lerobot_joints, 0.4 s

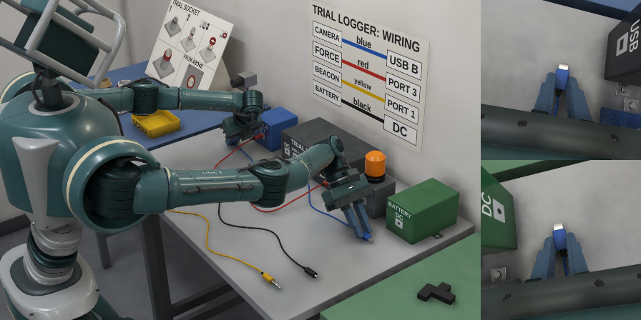R joints 75 13 -90 41 -130 96 120, 614 -276 18, 1 -61 -79, -100 -2 0, 17. L joints 73 16 -83 42 -136 96 116, 616 306 20, 1 60 -80, 100 -2 0, 17. Torso joints 405. Base. Camera -324 -1304 1006, 45 75 -49, 84 -54 -6
{"right_j1.pos": 75.4, "right_j2.pos": 12.5, "right_j3.pos": -90.2, "right_j4.pos": 41.3, "right_j5.pos": -129.7, "right_j6.pos": 96.0, "right_j7.pos": 120.3, "right_grip.pos": 15, "left_j1.pos": 73.2, "left_j2.pos": 15.9, "left_j3.pos": -83.1, "left_j4.pos": 42.4, "left_j5.pos": -135.8, "left_j6.pos": 96.3, "left_j7.pos": 116.5, "left_grip.pos": 15, "t1.pos": 405.0, "forward.pos": 0.0, "left.pos": 0.0, "turn_left.pos": 0.0}

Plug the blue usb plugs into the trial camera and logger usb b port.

{"right_j1.pos": 78.5, "right_j2.pos": 18.7, "right_j3.pos": -90.6, "right_j4.pos": 58.9, "right_j5.pos": -130.0, "right_j6.pos": 99.2, "right_j7.pos": 118.8, "right_grip.pos": 0, "left_j1.pos": 75.6, "left_j2.pos": 26.5, "left_j3.pos": -83.6, "left_j4.pos": 62.8, "left_j5.pos": -135.6, "left_j6.pos": 98.6, "left_j7.pos": 112.1, "left_grip.pos": 0, "t1.pos": 405.2, "forward.pos": 0.0, "left.pos": 0.0, "turn_left.pos": 0.0}
